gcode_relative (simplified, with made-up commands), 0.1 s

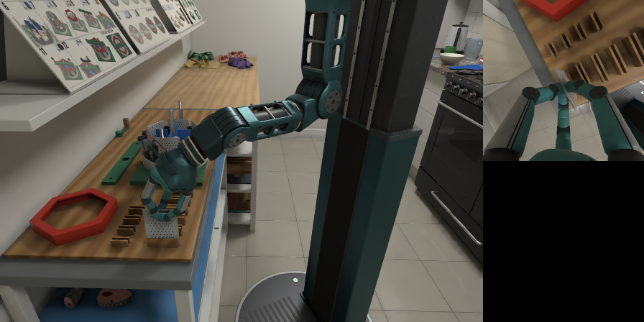R 467 26 107, 36 -18 -91, -93 -12 -35, 1, tips 0 -7 152, 11 6 152, -6 4 152. Base. Camera 525 600 527, -35 -81 -47, -92 40 0

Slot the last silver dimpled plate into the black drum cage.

G91 G1 X0.1 Y-0.1 Z7.7 A0.0 B0.0 C0.0 S18.3
